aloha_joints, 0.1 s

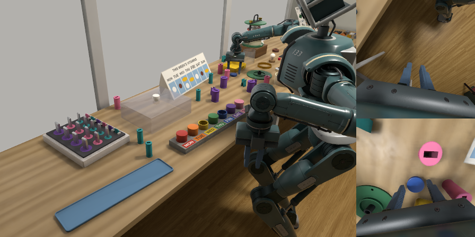R joints 71 97 -84 100 -90 77 -83, 322 -544 28, -1 -1 -100, 100 -7 -1, 56. L joints 88 102 -77 109 -86 101 -84, 299 520 152, 1 0 -100, -100 2 -1, 21. Torso joints 301. Base. Camera 413 1218 685, 13 -86 -50, -99 -15 0
[1.543, 1.787, -1.339, 1.900, -1.499, 1.755, -1.468, 0.19, 1.247, 1.701, -1.474, 1.753, -1.575, 1.352, -1.449, 0.51, 0.301, 0.000, 0.000, 0.000]

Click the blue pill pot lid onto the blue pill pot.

[1.543, 1.787, -1.339, 1.900, -1.499, 1.755, -1.468, 0.19, 1.232, 1.695, -1.489, 1.744, -1.579, 1.322, -1.451, 0.51, 0.301, 0.000, 0.000, 0.000]
